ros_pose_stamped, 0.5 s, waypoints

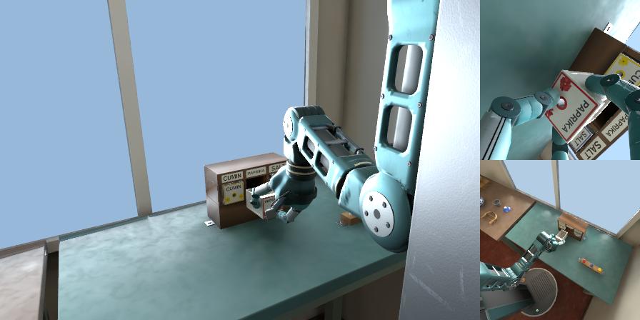R 440 102 93, 65 26 -72, 66 27 70, 41, tips 0 -9 153, 33 19 155, -34 19 155. Base. Camera -251 217 430, 95 -6 -30, -7 -100 -4
pose: {position: {x: 0.4398, y: 0.1020, z: 0.0929}, orientation: {x: 0.517, y: 0.769, z: 0.312, w: 0.210}}
gripper: {position: 0.0411}
thumb: {thumb_x: 0.0000, thumb_y: -0.0095, thumb_z: 0.1531}
index: {index_x: 0.0332, index_y: 0.0192, index_z: 0.1551}
middle: {middle_x: -0.0335, middle_y: 0.0194, middle_z: 0.1549}
base: {forward: 0.0000, left: 0.0000, turn_left: 0.000}

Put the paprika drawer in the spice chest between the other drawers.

pose: {position: {x: 0.4654, y: 0.0844, z: 0.0966}, orientation: {x: 0.508, y: 0.773, z: 0.317, w: 0.209}}
gripper: {position: 0.0262}
thumb: {thumb_x: 0.0000, thumb_y: -0.0092, thumb_z: 0.1533}
index: {index_x: 0.0205, index_y: 0.0117, index_z: 0.1521}
middle: {middle_x: -0.0209, middle_y: 0.0124, middle_z: 0.1520}
